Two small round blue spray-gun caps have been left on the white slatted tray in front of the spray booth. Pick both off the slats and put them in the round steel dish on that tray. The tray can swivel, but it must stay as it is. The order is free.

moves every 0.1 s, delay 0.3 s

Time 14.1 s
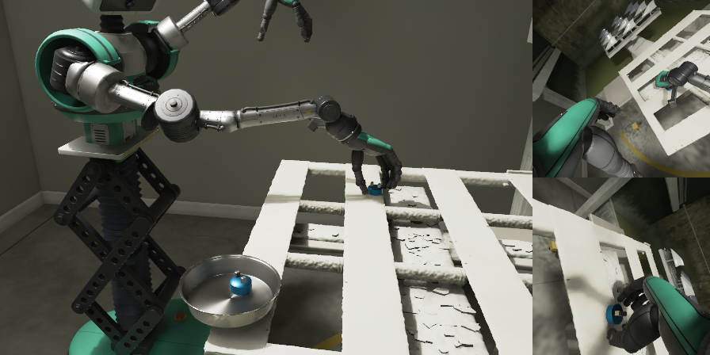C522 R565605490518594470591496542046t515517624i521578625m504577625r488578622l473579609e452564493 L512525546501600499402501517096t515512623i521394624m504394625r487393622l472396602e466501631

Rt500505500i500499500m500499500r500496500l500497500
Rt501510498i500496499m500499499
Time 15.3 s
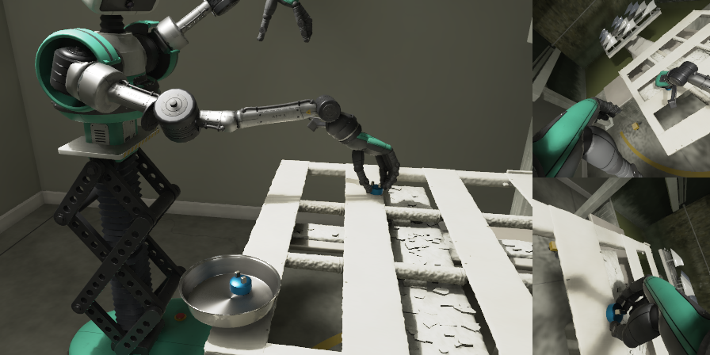C522 R565605490518594470591496542025t515528624i521571626m504566624r488564622l473566609e452564493 L512525546501600499402501517096t515512623i521394624m504394625r487393622l472396602e466501631

R491457486500502500500t502515496i500485497m500497500r500498500l500499500
R482461475501502500500
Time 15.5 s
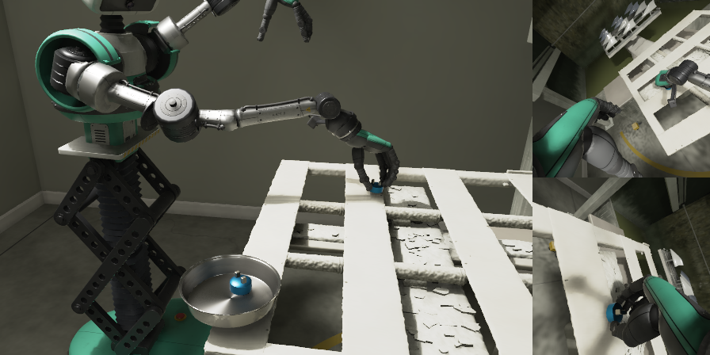C522 R565602490518594470591496542025t515528624i521571626m504566624r488564622l473565609e452563492 L512525546501600499402501517096t515512623i521394624m504394625r487393622l472396602e466501631

R474470462501503500500
R469481456501503500500
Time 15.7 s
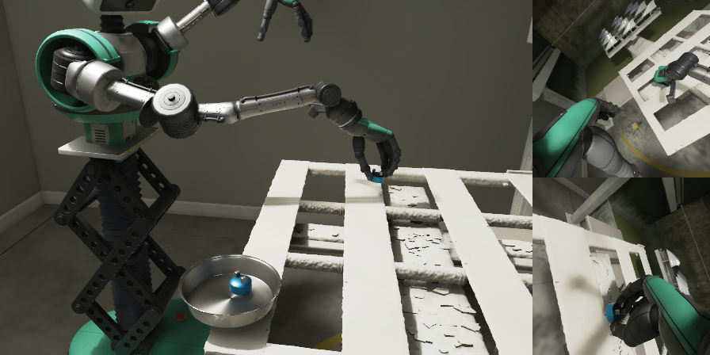C522 R564595489518594470591496541025t514529624i521571626m504565624r488564622l473565609e452560490 L512525546501600499402501517096t515512623i521394624m504394625r487393622l472396602e466501631

R468489453500503500500t503514496i499488497m500499500
R467496452500503501500t503512497i499489497
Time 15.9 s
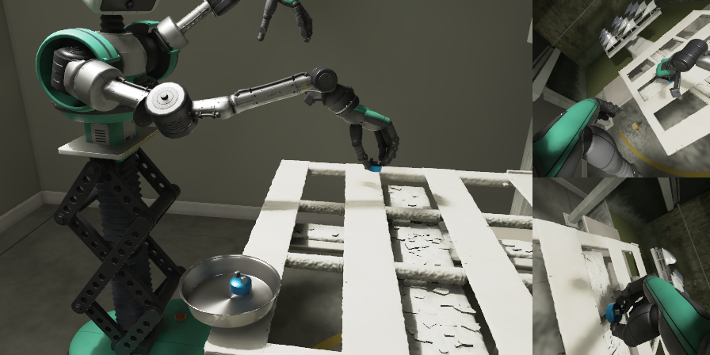C522 R558586481518594470592496539024t514529624i522570626m504564624r488562622l473564609e448559482 L512525547501600499402501517096t515512623i521394624m504394625r487393622l472396602e466501631

R467499452501503501500t503511497i499490497m501500500
R467501452501503500500t502510497
